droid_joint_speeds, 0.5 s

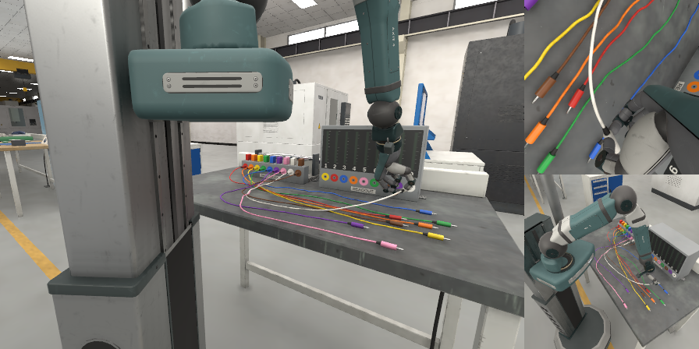R joints -37 55 108 -9 -100, 506 295 77, 72 -20 -67, -37 71 -60, 1, tips 18 35 107, 18 57 108, 6 45 62. Torso joints 820. Base. Camera 129 -393 260, -5 98 -20, 100 5 0

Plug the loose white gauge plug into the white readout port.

[-0.09, 0.25, -0.59, 0.50, -0.58, 1.00, 0.000, -0.002, 0.000, 0.000, 0.000, 0.000, 0.000, 0.000, 0.000, 0.000, 0.000, 0.000, 0.000]
